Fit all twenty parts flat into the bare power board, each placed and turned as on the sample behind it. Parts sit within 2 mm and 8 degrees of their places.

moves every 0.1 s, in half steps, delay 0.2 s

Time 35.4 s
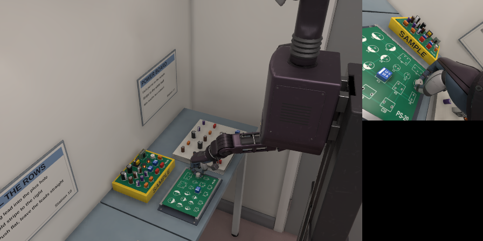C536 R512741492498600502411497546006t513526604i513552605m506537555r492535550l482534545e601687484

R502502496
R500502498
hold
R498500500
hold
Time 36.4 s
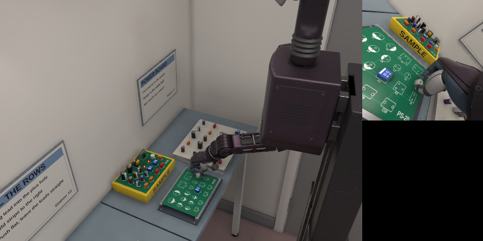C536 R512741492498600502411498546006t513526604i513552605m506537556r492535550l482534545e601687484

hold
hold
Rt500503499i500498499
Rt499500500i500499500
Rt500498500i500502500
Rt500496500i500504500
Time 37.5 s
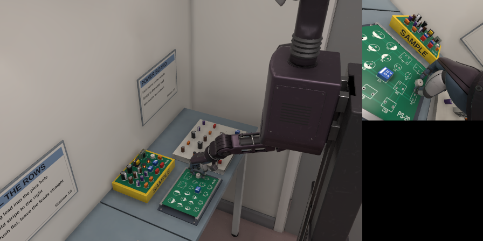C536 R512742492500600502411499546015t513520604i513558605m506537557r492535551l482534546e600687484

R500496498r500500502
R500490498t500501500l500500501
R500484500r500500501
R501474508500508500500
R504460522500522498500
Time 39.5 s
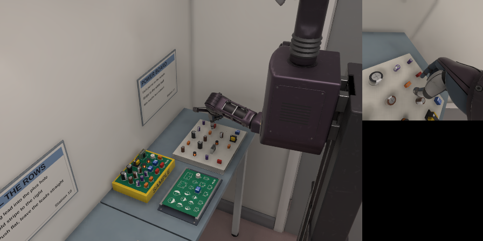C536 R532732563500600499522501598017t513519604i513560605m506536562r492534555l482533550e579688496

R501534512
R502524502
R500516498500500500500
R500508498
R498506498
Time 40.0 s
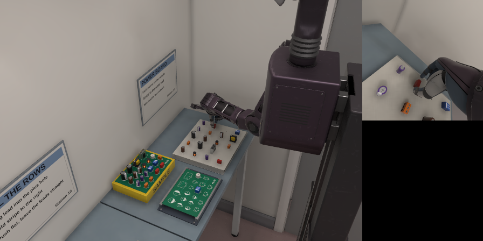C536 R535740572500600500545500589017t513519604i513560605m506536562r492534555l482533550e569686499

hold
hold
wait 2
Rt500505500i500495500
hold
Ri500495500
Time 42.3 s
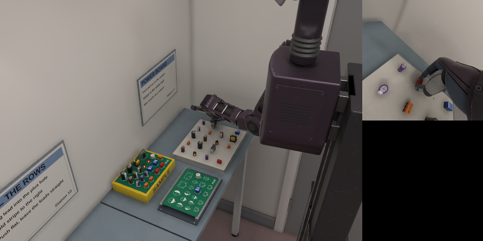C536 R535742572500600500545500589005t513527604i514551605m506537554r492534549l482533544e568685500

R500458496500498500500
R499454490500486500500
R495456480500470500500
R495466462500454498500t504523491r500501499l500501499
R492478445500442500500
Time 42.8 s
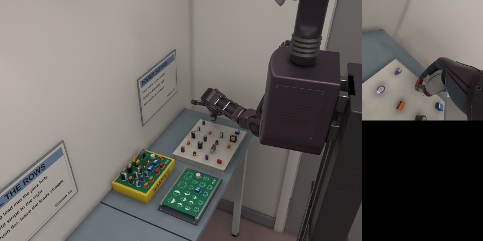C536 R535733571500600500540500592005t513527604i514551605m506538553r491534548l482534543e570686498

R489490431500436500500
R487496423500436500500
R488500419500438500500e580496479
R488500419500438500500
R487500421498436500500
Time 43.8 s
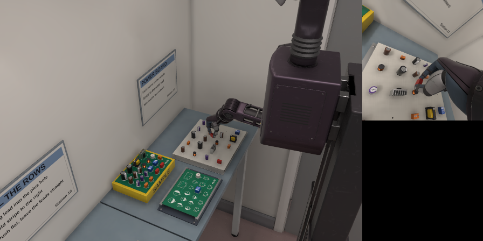C536 R529729536500600500440500580005t514527604i514551605m506538553r491535547l482535542e604685490

R485500421498436500500
R487502423498436500500
R485500423500436500500
R485500423500438500500
R485500421498436500500
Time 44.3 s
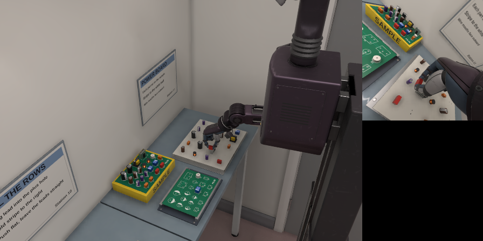C536 R526729516501600500407500536005t514527604i514551605m506538553r491535547l482535542e614679498

R485502423498436500500
R485502425498436500500
R485500425500438500500
R485500425500438500500
R483500423500436500500
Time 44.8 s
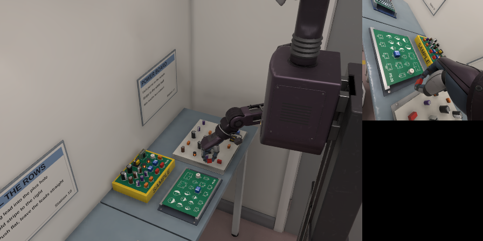C536 R523729497500600500402500482005t514527604i514551605m506538553r491535547l482535542e611674512

R483502423498436500500
R483502423498436500500
R485506431500436500500
R488514439500438500500
R489526455500446500500
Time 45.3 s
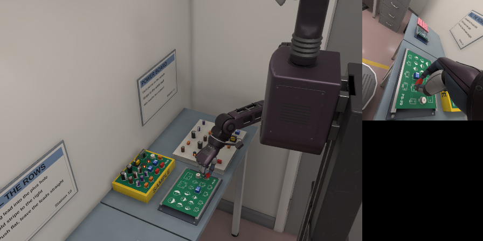C536 R520729477500600500426500433005t514527604i514551605m506538553r491535547l482535542e597673520

R492536469500458498500
R495536486500476498500
R498530494500490500500
R498518500
R500510500
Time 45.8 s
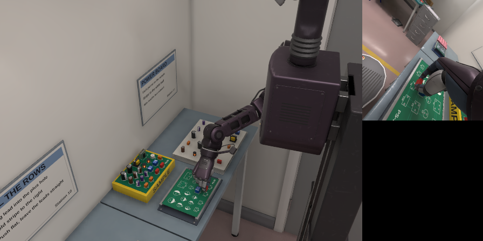C536 R519737468500600500455500411005t514527604i514551605m506538553r491535547l482535542e583676520

R498506500
hold
hold
hold
hold
R498504496498500500500
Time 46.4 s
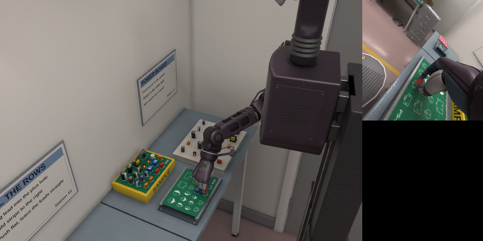C536 R518739469500600500455500411005t514527604i514551605m506538553r491535547l482535542e583676519

R496508496
R498506498498500500500
R502502502
R502502502
R498502500
R494502496
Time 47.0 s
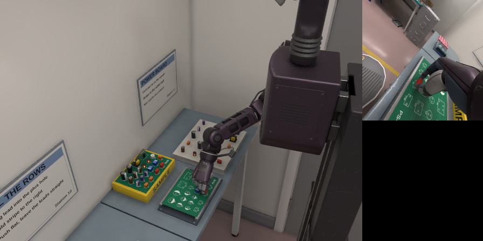C536 R518740469500600499455499411005t514527604i514551605m506538553r491535547l482535542e583676519

R496500494
R500500494
R502500496
R502502500
hold
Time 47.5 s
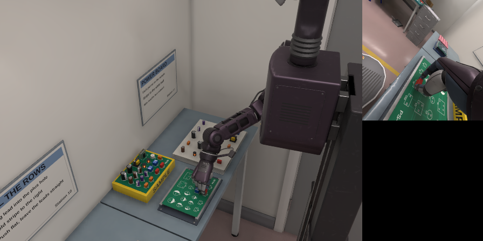C536 R518740469500600499455499411005t514526604i514551605m506538553r491535547l482535542e582676519

R498502500
R498500498
hold
hold
hold
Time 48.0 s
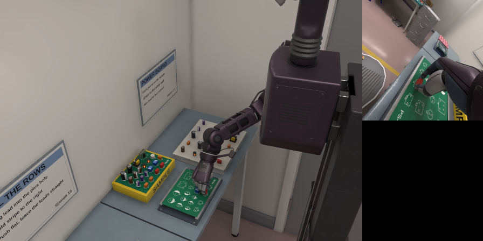C536 R518740469500600499455499411005t514527604i514551605m506538553r491535547l482535542e583676519

R498502498500498500500
R498504498498496498500
R498504498
hold
hold
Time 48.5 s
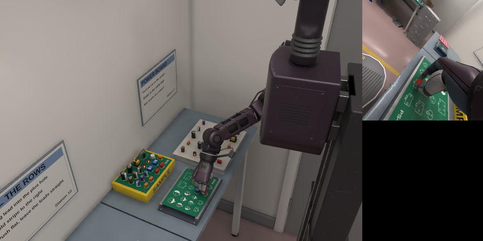C536 R518741469500600498456499410005t514527604i514551605m506538553r491535547l482535542e582676519

Rt501518493i502483493r500501500
Rt501506498i501494498
Rt500499500i501501500r500499500
Rt500497500i500503500r500499500
Rt500496500i500505500
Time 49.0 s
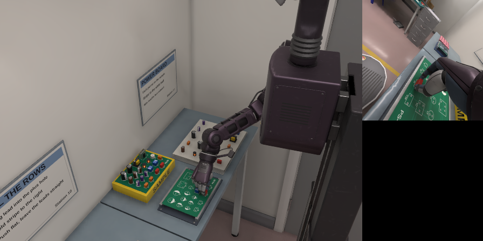C536 R518741469501600498456498410007t514525604i513552605m506538553r492536547l482535542e582676519

Rt499495500i499507500m500499504r500499503l501498502
Ri499505500m500500505l500498504
Rt499498500m499500505r500499506l500499503
Rm499500505l500500505
R500496500m500500502
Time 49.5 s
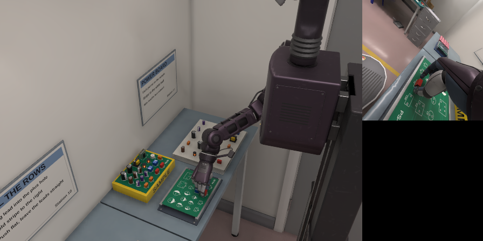C536 R518741468501600498456498410016t513520605i512559605m506537558r492534551l482533545e582677519

R500492500i500499500m500500502r500500502
R500486500m500500502r500500502
R502480502l500500501
R507470513
R514462531m500500501
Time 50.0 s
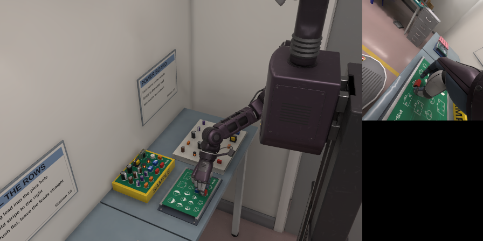C536 R518739469501600498456498410016t513519604i512559605m505537561r492534555l482533549e582676520

R526468560
R538478585502502500500
R549490608
R554496620e551430552
R555500626
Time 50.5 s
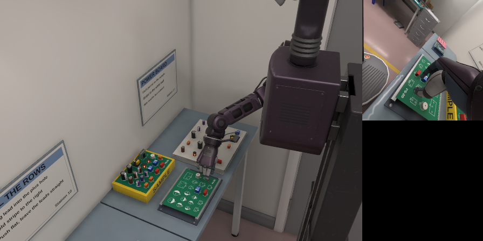C536 R525732486500600499456499410016t513519604i513559605m505536562r492534555l482533550e590664532

R555500626
R555500626
R556500624502502500500
R550504614
R545510599
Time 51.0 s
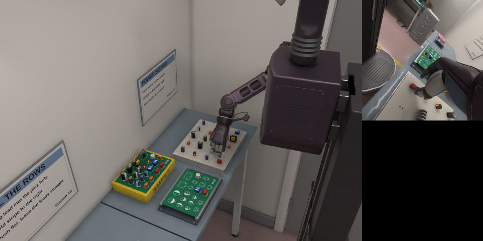C536 R538732515501600499455499411016t513519604i513559605m505536562r492534555l482533550e598651540

R533520572
R521530548
R510536523
R502536506502500500500
R498528498
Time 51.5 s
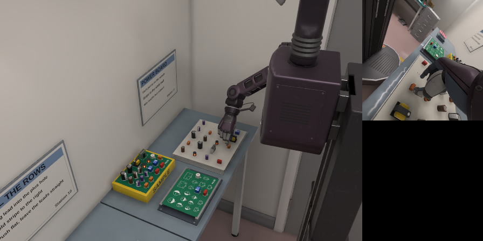C536 R547736535500600499455499411016t513519604i513559605m505536562r492534555l482533550e601648540

R498520498
R500512498
R500508498
hold
hold
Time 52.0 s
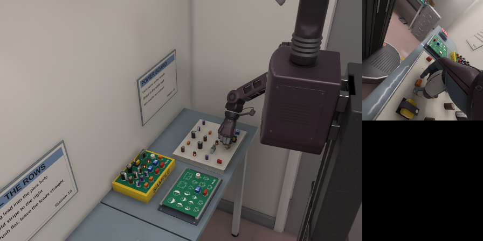C536 R547742535500600500455500411016t513519604i513559605m505536562r492534555l482533550e599654538

hold
Rt500505500i500495500
hold
Rt500505500i500494500
Rt500504500i501494500
Rt500504500i501494500
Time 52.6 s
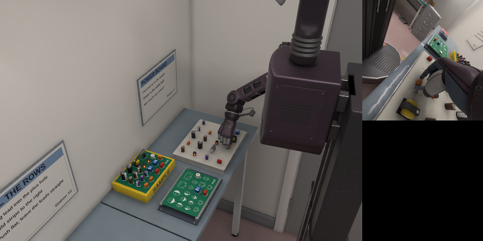C536 R547742535500600500454500411010t513523605i513555606m505536562r492534555l482533550e599654537

Rt500504500i501494500
Rt500505498i501494498
Rt501514495i502486494m500500498r500500498l501500498
Rt502522491i504479490m500500497
Rt503523491i504478490r500500497
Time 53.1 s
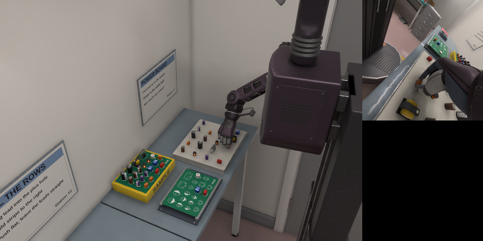C536 R547742535500600500454500411005t513526605i513550606m505537562r492534555l482533550e599654537

Rt502523491i504478490m500500497l500500498
Rr500500498
Rt503523491m500500497r500500498l500500498
Rr500500498l501501498
hold
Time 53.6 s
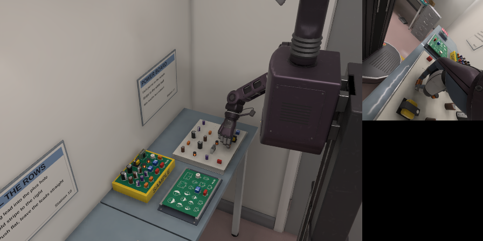C536 R547742535500600500454500411003t512527604i514549605m505537558r492533552l482533547e599654537

Rm500500498r500500498l500500498
R500496498
R500490498
R500484498t504523491m500500498r500501499l500501499
R498478498
R498468500
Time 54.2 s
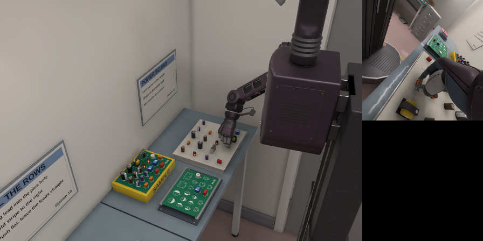C536 R547741535500600500454500411003t512527604i514549605m505537555r492533549l482534544e600653538

R498458496
R493456485t504523490m500501499r500501499
R486462467
R474472442
R463482419
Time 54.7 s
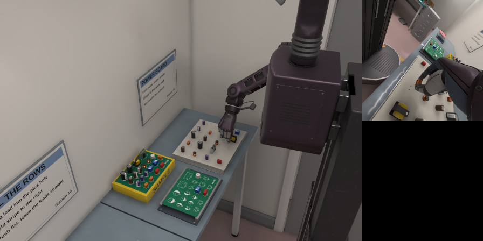C536 R546733534500600500454500411003t513527604i514549605m505537553r492535548l482535543e602647541

R453492401t504522491r499501499
R448496388
R446500380
R446500380
R444500378
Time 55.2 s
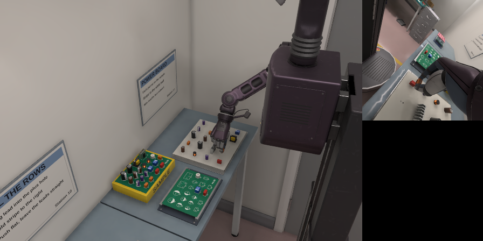C536 R536730511500600500455500411004t514528604i514550606m505538553r491536547l482535543e600649540

R446498380
R446498382
R446500382
R446500382
R446500382
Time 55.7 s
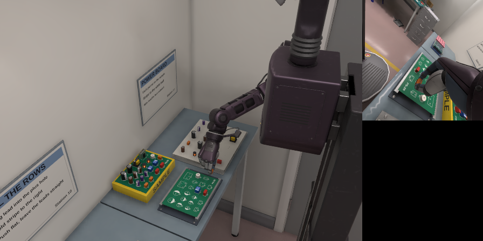C536 R523730482500600500455500411004t514528604i514550606m505538553r491536547l482535543e590665531

R451506390
R457518403
R469536428
R479546452
R490540477
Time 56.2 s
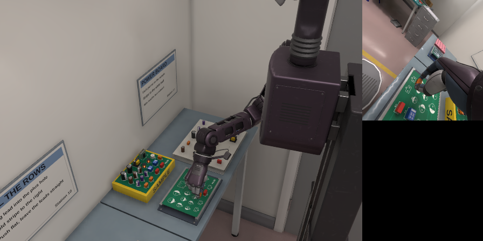C536 R510733454500600500454500411004t514528604i514550606m505538553r491536547l482535543e574681510

R497522492
R500508498
R500504498
R500502498
hold
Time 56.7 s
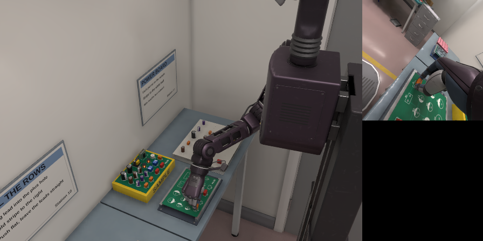C536 R509739451500600500454500411004t514528604i514550606m505538553r491536547l482535543e573683507

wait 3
R498504498500504502500
R496510498500506502500
R498508500500504502500
R500504502
hold
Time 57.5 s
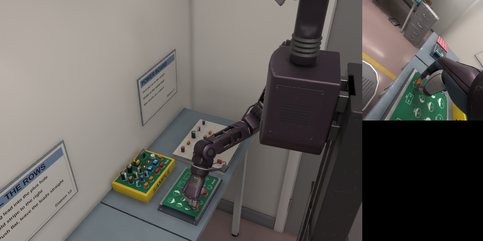C536 R509740451499600500453499412004t514528604i514550606m505538553r491536547l482535543e573683506

R496504500
R496504498
R496504496
R500504494
R502504496
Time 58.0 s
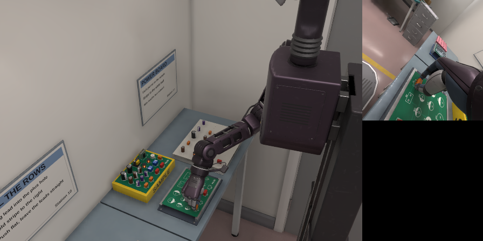C536 R509740451499600499452499412004t514528604i514550606m505538553r491536547l482535543e573683506

R502502500
hold
hold
R498500498
hold
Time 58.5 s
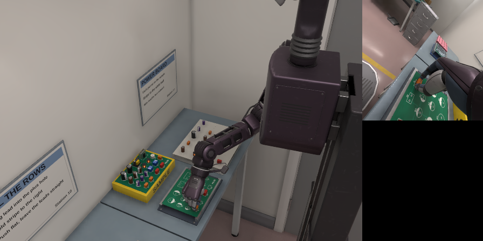C536 R509741451499600500452499412004t514528604i514550606m505538553r491536547l482535543e574683506

hold
hold
R498504498
R498506498498500502500
hold
R500502498
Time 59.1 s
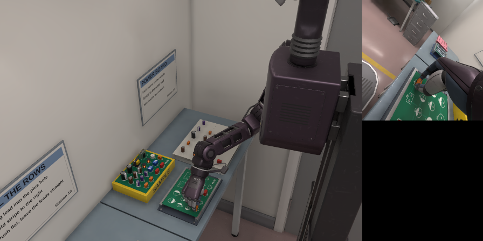C536 R509741451499600500452499412004t514528604i514550606m505538553r491536547l482535543e573684506

hold
hold
R500502498t502511496i501488495
Rt500501500i500499500
Rt500498500i500502500
